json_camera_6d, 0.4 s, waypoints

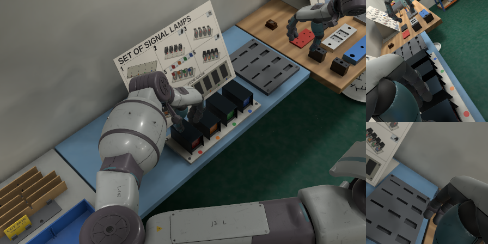R 416 -281 1518, 0 63 78, -70 -56 45, 62, tips 22 17 153, 30 99 154, 6 99 155. L 13 0 1330, 0 61 79, -71 56 -43, 35, tips 21 -32 153, 30 -88 155, 6 -86 154. Base. Camera 1173, 0 -62 -78
{"right": {"position": [0.416, -0.281, 1.518], "rotation": [-0.719, 0.544, -0.433, -0.695, -0.560, 0.451], "gripper": 0.062, "thumb": [0.022, 0.017, 0.153], "index": [0.030, 0.099, 0.154], "middle": [0.006, 0.099, 0.155]}, "left": {"position": [0.013, 0.000, 1.330], "rotation": [0.704, 0.560, -0.436, -0.710, 0.557, -0.432], "gripper": 0.035, "thumb": [0.021, -0.032, 0.153], "index": [0.030, -0.088, 0.155], "middle": [0.006, -0.086, 0.154]}, "base": [0.000, 0.000, 0.000]}

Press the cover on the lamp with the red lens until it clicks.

{"right": {"position": [0.417, -0.280, 1.518], "rotation": [-0.720, 0.543, -0.432, -0.694, -0.562, 0.449], "gripper": 0.062, "thumb": [0.022, 0.017, 0.153], "index": [0.030, 0.099, 0.154], "middle": [0.006, 0.099, 0.155]}, "left": {"position": [-0.006, 0.037, 1.250], "rotation": [0.704, 0.559, -0.439, -0.710, 0.556, -0.432], "gripper": 0.068, "thumb": [0.021, -0.013, 0.153], "index": [0.030, -0.103, 0.155], "middle": [0.006, -0.103, 0.154]}, "base": [0.000, 0.000, 0.000]}
